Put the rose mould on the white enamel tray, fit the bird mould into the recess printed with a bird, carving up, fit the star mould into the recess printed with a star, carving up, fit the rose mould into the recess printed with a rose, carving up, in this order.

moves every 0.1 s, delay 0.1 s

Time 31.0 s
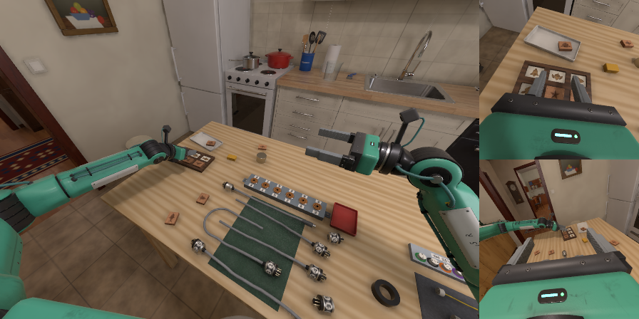C540 R547564344417507555556508583110e638619258 L441628419535555576591500459052e364587303

L524486540500493500500
L525495541501493500500
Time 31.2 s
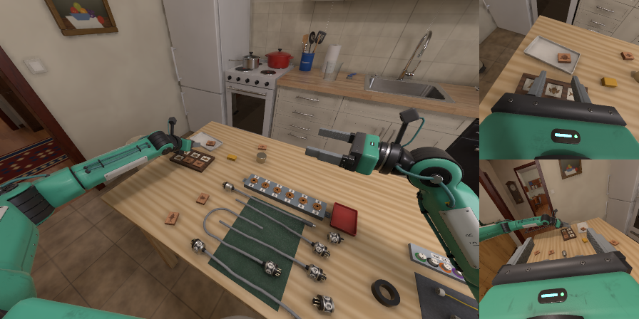C540 R547564344417507555556508583110e638619258 L446624427531555577593500463052e370588309

L525502541501493500500
L525509540501493500500
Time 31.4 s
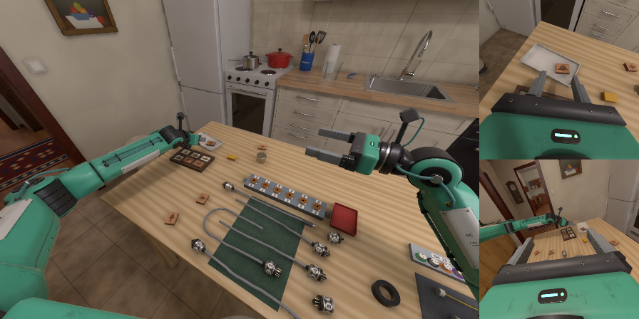C540 R547564344417507555556508583110e638619258 L451624436527555579595500468052e379590316

L521514534500494500500
L516517526500495500500
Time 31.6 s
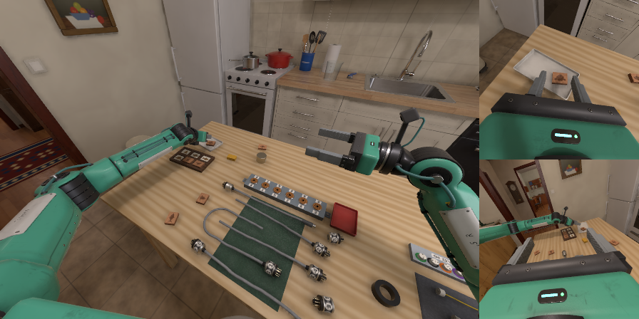C540 R546564343417507555556508583110e638619258 L457626445523555580596500472052e388592323

L509514516501496500500
L505511509501497500500
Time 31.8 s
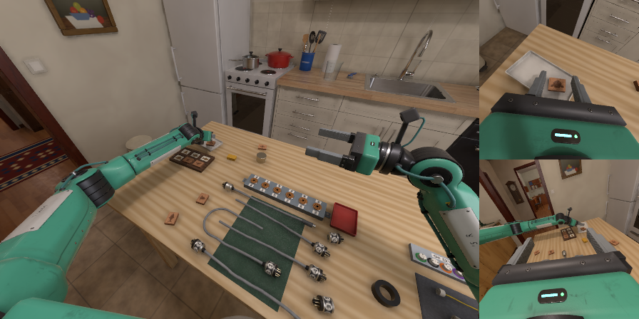C540 R546564343417507555556508583110e638619258 L459630450521555581597500475052e396593326

L501506504
hold
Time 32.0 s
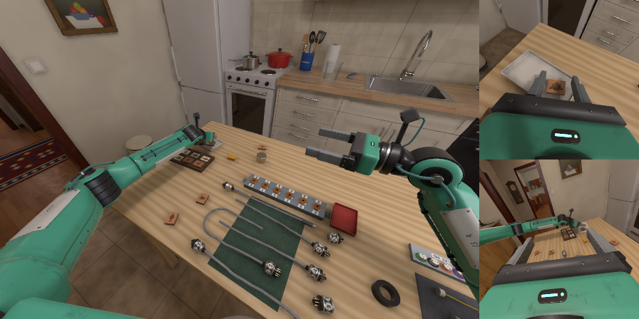C540 R546564343417507555556508583110e638619258 L460632452519555582597500477052e400594328

hold
hold
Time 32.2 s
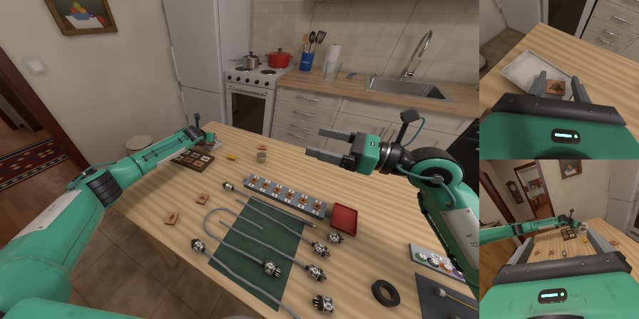C540 R546564343417507555556508583110e638619258 L460632452519554582597500477052e401595328

hold
hold
L499499499
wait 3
L499505499500499500500
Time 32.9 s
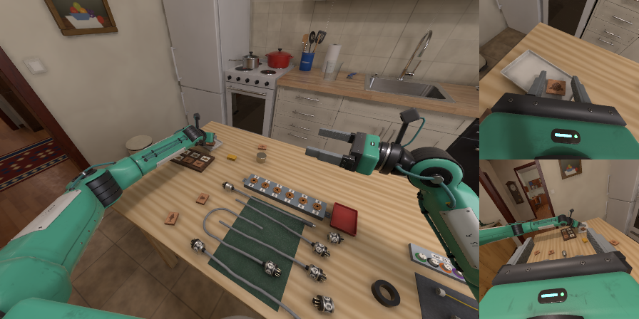C540 R546564343417507555556508583110e638619258 L460632452519554582597500477052e401595328

L499511500
L500514499
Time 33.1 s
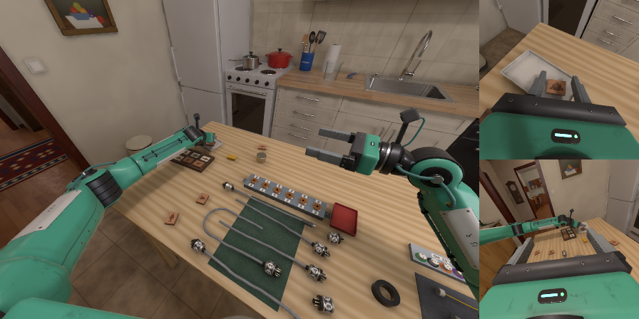C540 R546564343417507555556508583110e638619258 L460633452519554582598500478052e401595328

L500512499
L499510499
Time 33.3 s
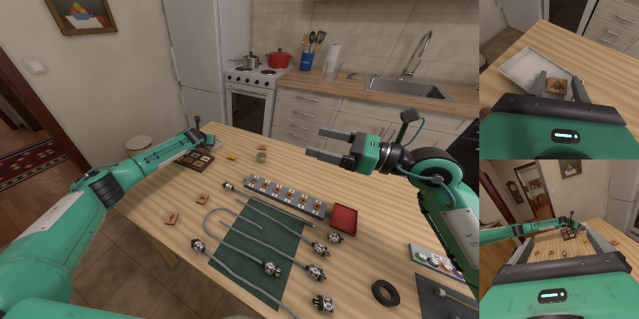C540 R546564343417507555556508583110e638619258 L460636452518555582598500478052e402596328

L499507499
hold
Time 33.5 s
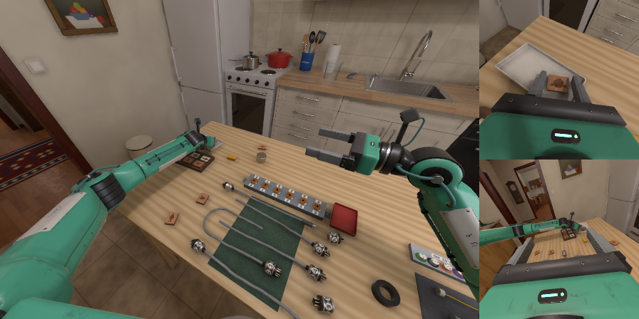C540 R546564343417507555556508583110e638619258 L460639452518555582598500478052e402598328

hold
L501499499500500500486
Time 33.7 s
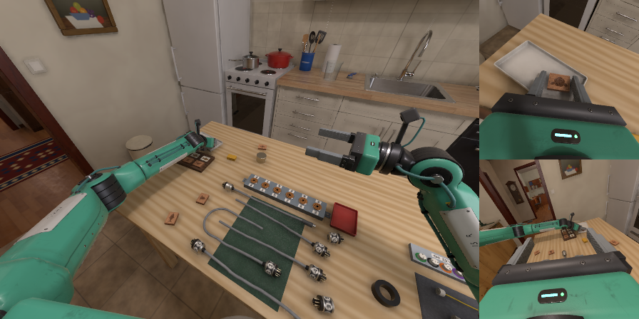C540 R546564343417507555556508583110e638619258 L460640452518555582598500478052e403598327

hold
hold
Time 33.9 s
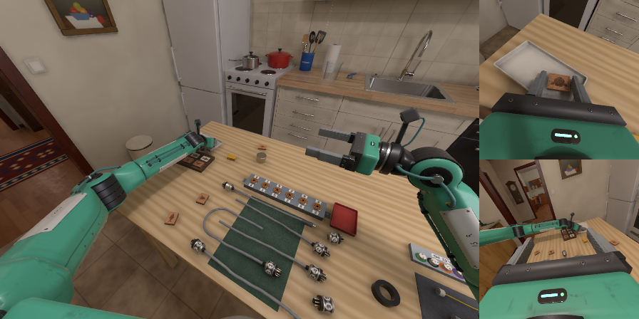C540 R546564343417507555556508583110e638619258 L460640452518555582598500478046e403598328

hold
hold
L499499499500500500493
L499499499500500500504
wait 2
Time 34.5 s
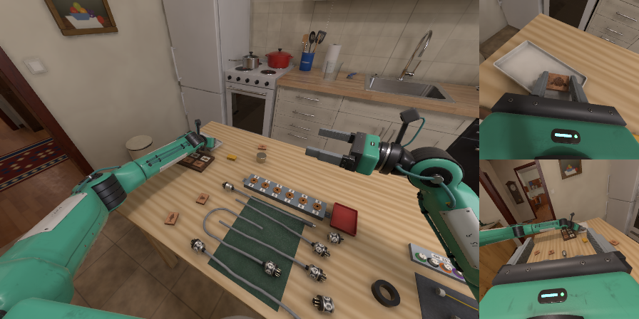C540 R546564343417507555556508583110e638619258 L460640452518555582598500478044e403598328

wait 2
L500492498
L499484498
